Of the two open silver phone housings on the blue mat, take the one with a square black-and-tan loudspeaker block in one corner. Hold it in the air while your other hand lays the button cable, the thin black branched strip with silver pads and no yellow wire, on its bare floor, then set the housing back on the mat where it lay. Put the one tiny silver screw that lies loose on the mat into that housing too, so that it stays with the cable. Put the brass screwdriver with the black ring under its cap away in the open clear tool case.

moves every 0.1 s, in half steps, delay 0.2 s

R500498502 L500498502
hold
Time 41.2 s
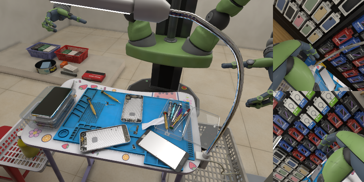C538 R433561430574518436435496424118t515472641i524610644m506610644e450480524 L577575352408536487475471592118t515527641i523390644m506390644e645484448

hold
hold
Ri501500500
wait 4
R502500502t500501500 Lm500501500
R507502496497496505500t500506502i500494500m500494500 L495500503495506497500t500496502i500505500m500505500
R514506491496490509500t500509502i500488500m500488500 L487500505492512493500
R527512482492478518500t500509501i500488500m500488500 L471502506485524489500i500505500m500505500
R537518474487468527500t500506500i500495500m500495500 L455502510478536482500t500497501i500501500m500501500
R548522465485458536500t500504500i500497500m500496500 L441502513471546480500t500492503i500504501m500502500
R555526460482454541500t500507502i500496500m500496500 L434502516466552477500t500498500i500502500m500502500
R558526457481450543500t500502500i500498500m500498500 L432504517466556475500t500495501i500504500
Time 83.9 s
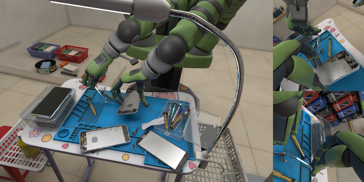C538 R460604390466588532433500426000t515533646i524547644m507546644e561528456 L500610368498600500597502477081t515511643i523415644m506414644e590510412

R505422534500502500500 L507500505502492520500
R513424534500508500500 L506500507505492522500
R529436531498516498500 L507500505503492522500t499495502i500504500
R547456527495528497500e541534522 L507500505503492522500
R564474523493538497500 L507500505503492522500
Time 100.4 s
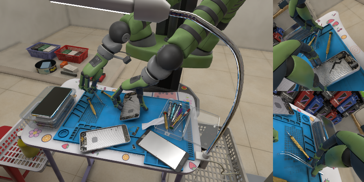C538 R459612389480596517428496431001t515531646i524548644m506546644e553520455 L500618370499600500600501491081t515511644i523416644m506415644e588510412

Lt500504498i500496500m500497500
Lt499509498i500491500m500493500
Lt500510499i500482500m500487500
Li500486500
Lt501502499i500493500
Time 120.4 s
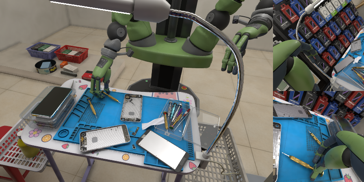C538 R470619392501600501439502421020t515524647i524558644m507558643e509487465 L577572366476588460565546561105t515519643i523399644m506399644e642476468

Rt500505499i500495500m500495500
Ri500495500m500495500
Rt500505499i500495500m500495500
Rt500501500i500499500m499500500
Rt500506500i499498498m499498498
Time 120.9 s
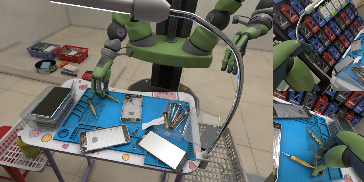C538 R470619392501600501439502421006t515530646i524551644m507551644e509487465 L577572366476588460565546561105t515519643i523399644m506399644e642476468

Rt501512500i498495497m499495497
Rt501516499i498494497m500493497
Rm500494497
Ri499494498
hold
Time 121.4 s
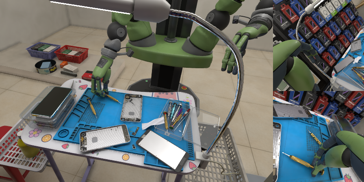C538 R470619392501600501439502421003t515532646i523550643m506550643e509487465 L577572366476588460565546561105t515519643i523399644m506399644e642476468

hold
hold
R498496502
R498490502
R498480502
R500468502
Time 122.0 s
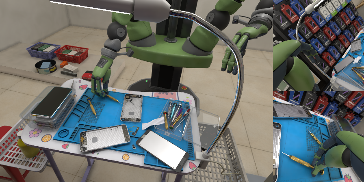C538 R470619392501600501439502421003t515532646i523550643m506550643e510487465 L577572366476588460565546561105t515519643i523399644m506399644e642476468

R504454499500498500500
R507446496500494500500i499495498m499493497
R516448490500484500500
R528458486500474500500
R541472479500462500500t501512498i499494498m500495498
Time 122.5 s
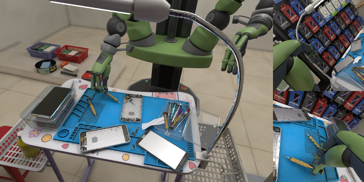C538 R471612392501600501440502420000t515537646i523547643m506548642e518486469 L577572366476588460565546561105t515519643i523399644m506399644e642476468

R550482475502454500500
R548488473500456500500
Rt501512499i498493498m500494499
R518494490
Rt501513499i498493498m500494498
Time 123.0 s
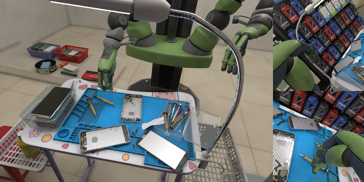C538 R478608388500600502459502409000t515539645i524547643m506546642e511483472 L577572366476588460565546561105t515519643i523399644m506399644e642476468

Rt501508499i499495498m500496498
Rt500501500i500498500m500499500
Rt500501499i500499499m499500500
R494500501500502500500t500499500i500501500m500502501
R485502499502506500500t500495500i500505500m500506500
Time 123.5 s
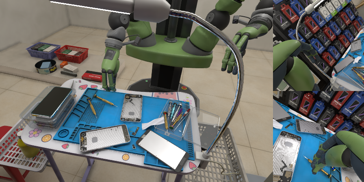C538 R480607387500600502465502406000t515537646i524546644m506545643e507482472 L577572366476588460565546561105t515519643i523399644m506399644e642476468

R469506498502510500500t500491501i501508500m501509500
R452510496503516497500t500491501i500508500m501509500
R440516495505522497500
R433520492505524497500
R440526495505522497500
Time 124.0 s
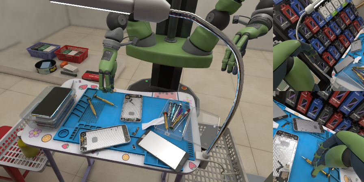C538 R476608386501600503460503408012t515528647i524555644m507555643e508484469 L577572366476588460565546561105t515519643i523399644m506399644e642476468

R448532497503516497500
R462538502
R474540503
R486534503500502500500
R493526504
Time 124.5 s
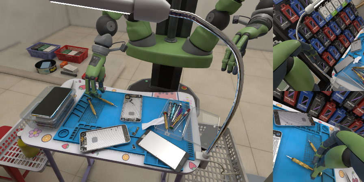C538 R466614385504600506450507414015t515526647i524556644m507556644e507489462 L577572366476588460565546561105t515519643i523399644m506399644e642476468

R497518503
R498512502
hold
hold
hold
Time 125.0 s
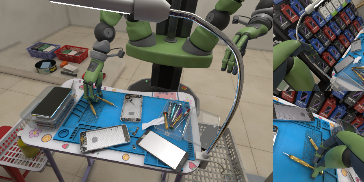C538 R464619385504600506450507414015t515526647i524556644m507556643e502490461 L577572366476588460565546561105t515519643i523399644m506399644e642476468

Ri500499500m499499500
Rt500504499i500495500m500495500
hold
Ri500495500m500496500
Rt500505499i500495500m500495500
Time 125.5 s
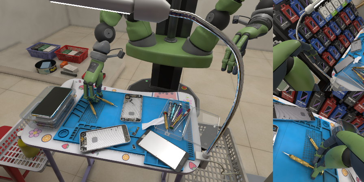C538 R464619385503600506450507414011t515527646i524554644m506553643e502490461 L577572366476588460565546561105t515519643i523399644m506399644e642476468

Rt500499500i500497500m499500500
Rt500505500i499498499m500498499
Rt501510499i498496497m499496497
Rt501517499i498494497m500494497
hold
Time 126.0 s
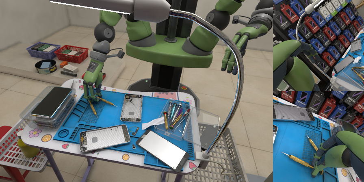C538 R464619385503600506450507414005t515530646i524550644m506551644e502490461 L577572366476588460565546561105t515519643i523399644m506399644e642476468

Ri499493498m500493497
hold
hold
hold
R500496500
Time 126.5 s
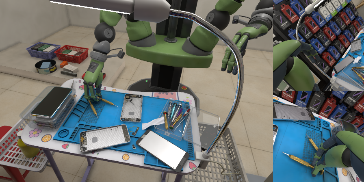C538 R464619386504600506450507414003t514532646i524550644m507550643e502490461 L577572366476588460565546561105t515519643i523399644m506399644e642476468

R500492500
R500486500
R500482500
R500480502
R498482502
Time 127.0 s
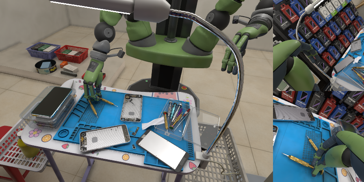C538 R465618385504600506450507414003t514532646i524550644m507550643e503490461 L577572366476588460565546561105t515519643i523399644m506399644e642476468

hold
hold
hold
hold
R504494499500498500500
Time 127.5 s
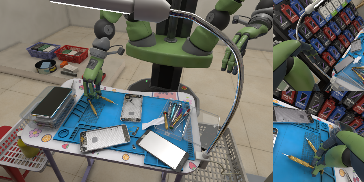C538 R464616385504600506450507414003t514532646i524550644m507550643e505489462 L577572366476588460565546561105t515519643i523399644m506399644e642476468

R508488498500494500500
R517484494498488500500
R524484489498482500500
R535484482498474498500
R544484478498468498500
R556484474498460498500
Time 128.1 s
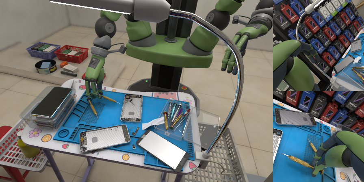C538 R467614384503600506456506410003t514532646i524550644m507550643e504488464 L577572366476588460565546561105t515519643i523399644m506399644e642476468

R563484470496454499500
R569486467496450499500
R570486465495450497500
R573486466495448497500
R573488466495448497500
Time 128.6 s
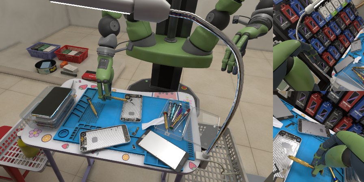C538 R479612378502600505483505402003t514532646i524550644m507550643e493486466 L577572366476588460565546561105t515519643i523399644m506399644e642476468

R573490468495448497500e455514489
R573492468496448499500e462518484
R573494468496448499500e467520478
R573496470496448499500e468524476
R573496470495448497500
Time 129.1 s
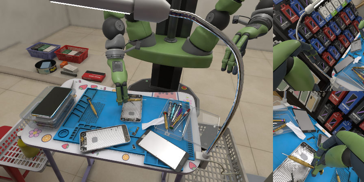C538 R492610372501600503516503401003t514532646i524550644m507550643e485488464 L577572366476588460565546561105t515519643i523399644m506399644e642476469

R571496470495450497500
R574498472497450497500
R574498472497448497500
R574498474496448499500
R574498474496448499500
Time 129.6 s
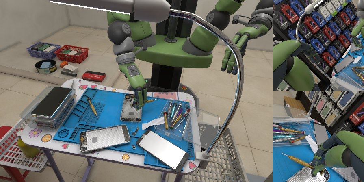C538 R506610366502600502548501412003t514532646i524550644m507550643e482493458 L577572366476588460565546561105t515519643i523399644m506399644e642476469

R573498476496448499500
R575498476497448497500
R575498476497448497500
R573498476497450497500t503515499i498493497m499494498
R569498479496452499500e524540458
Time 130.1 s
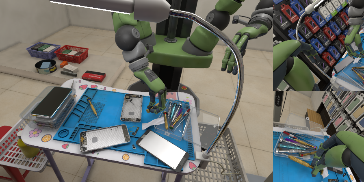C538 R520610361502600500574499433003t514532646i524550644m507550643e482500451 L577572366476588460565546561105t515519643i523399644m506399644e642476469

R563498480496456499500
R554502484496462499500
R544502486498470498500
R533504491498478498500
R523504493500484498500
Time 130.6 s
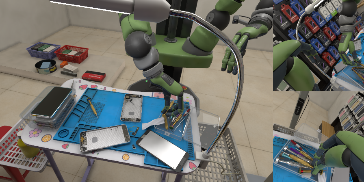C538 R532610357503600499590497456003t515532646i524550644m506550644e485507445 L577572366476588460565546561105t515519643i523399644m506399644e642476469

hold
hold
R502498502500498500500
Rt501515499m500494497
hold
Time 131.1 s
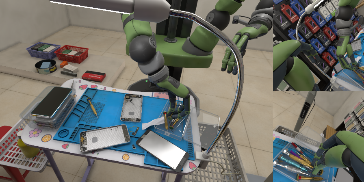C538 R535611356504600499592496462003t515532646i524550644m506550644e486509443 L577572366476588460565546561105t515519643i523399644m506399644e642476469

hold
R498498502
R500502502500506500500
R502506502500510500500
R504510501500512500500
R504512501500510500500
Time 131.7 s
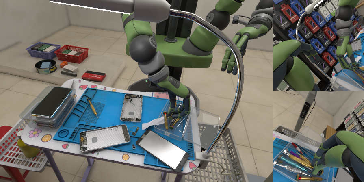C538 R535611356503600499592496461003t515532646i524550644m506550644e487509443 L577572366476588460565546561105t515519643i523399644m506399644e642476469

R502514502
R500516502
R500516500
R498514502
R498512502
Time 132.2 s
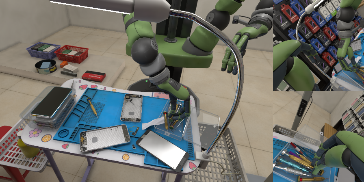C538 R535614356503600499590497457003t515532646i524550644m506550644e487510442 L577572366476588460565546561105t515519643i523399644m506399644e642476469

R498510502
R500510502
R500508502
R500506502
hold
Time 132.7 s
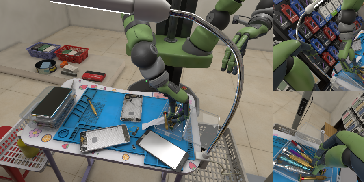C538 R535617356503600499590497457003t515532646i524550644m506550644e487511441 L577572366476588460565546561105t515519643i523399644m506399644e642476469

R498498502
hold
hold
hold
hold
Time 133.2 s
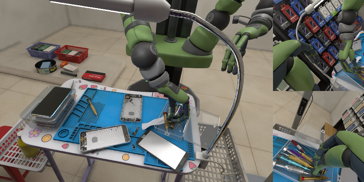C538 R535617356503600499590496457003t515532646i524549644m506550644e487511441 L577572366476588460565546561105t515519643i523399644m506399644e642476468

hold
Rt500508500i499497499m500497499
Rt500499500i500499500m500499500
Ri500501500m500501500
Rt500499500i500502500m500502500
Rt500499500i500503500m500503500
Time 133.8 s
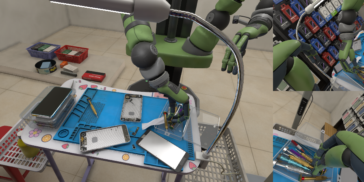C538 R535617356503600499590497457004t514531646i524550644m506550644e487511441 L577572366476588460565546561105t515519643i523399644m506399644e642476469

Rt500497500i500503500m500503500
hold
Rt500496501
Ri500501500m500501500
hold
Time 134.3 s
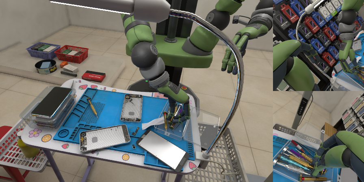C538 R535617356503600499590497457009t514529646i524553644m506554644e487511441 L577572366476588460565546561105t515519643i523399644m506399644e642476469

Rt501497500
hold
hold
hold
hold
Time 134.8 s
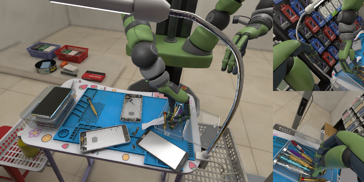C538 R535617356503600499590497457012t515528647i524554644m506554644e487511441 L577572366476588460565546561105t515519643i523399644m506399644e642476469

Rt500498499
hold
R498496502
R498488502t500498500
R500474502
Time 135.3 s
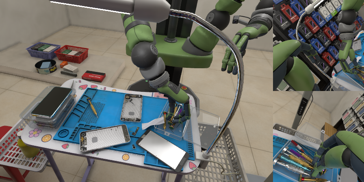C538 R535617356503600499590497457012t515527646i524554644m506554644e487511441 L577572366476588460565546561105t515519643i523399644m506399644e642476469

R498456502
R492436510496504499500t500501500i500501500m500501500
R480420521493508497500t500499500i500503500m500503500
R458414544489516494500t500493500i500509500m500508500
R437416567484526491500t500487500i500513500m500513500
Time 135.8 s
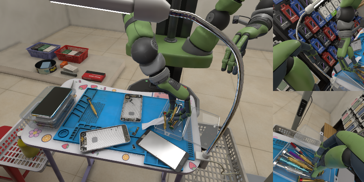C538 R535611356503600498590496456014t515526646i524554644m506555644e486506445 L577572365476588460565546561105t515519643i523399644m506399644e642476469

R417420589477534489500t500483500i500516500m500516500
R405426602475538487500
R411436599477536489500e390436634
R420448587479532490500e405456619
R434458573484526493500e415474602
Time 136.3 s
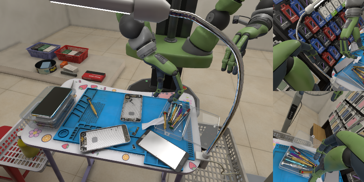C538 R523596368508598485580484442048t515509647i524572644m507573644e467491466 L577572366475588460565546561105t515519643i523399644m506399644e642476468

R442464564486524493500e413490592
R451468556489520494500e413504580
R457472548489518494500e413514570
R462476543491514496500
R464478540491514496500e408536557
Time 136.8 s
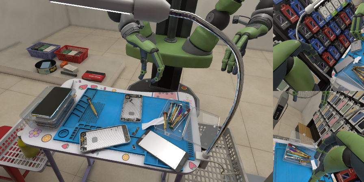C538 R511588380510596473568474432050t515508646i524573644m507573644e451489484 L577572366475588460565546561105t515519643i523399644m506399644e642476468

R466478540491514498500
R466476540491514496500
R459470546489516494500
R452466551486520493500e422542584
R447462558484522493500e433536596
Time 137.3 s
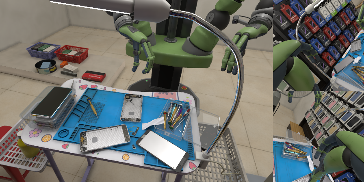C538 R504584387509594467561468427050t515508646i524573644m507573644e435496495 L577572366476588460565546561105t515519643i523399644m506399644e642476468

R449462556484522493500e451524594
R455466548487518495500e463518586
R469476535489514496500e478512560
Re487508534
hold
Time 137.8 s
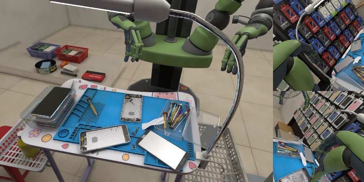C538 R495577396508590457550459423050t515508646i524573644m507573644e425501511 L577572366476588460565546561105t515519643i523399644m506399644e642476468

hold
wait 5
R502500502
hold
hold
R502498502
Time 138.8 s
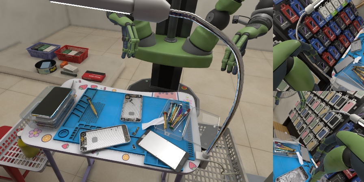C538 R494577398508589455547457423050t515508646i524573644m507573644e424501513 L577572366476588460565546561105t515519643i523399644m506399644e642476468

hold
hold
hold
hold
hold
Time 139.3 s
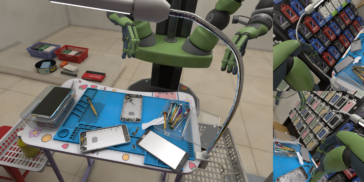C538 R494577398508589455547457423050t515508646i524573644m507573644e424501513 L577572366476588460565546561105t515519643i523399644m506399644e642476468

hold
hold
hold
hold
hold
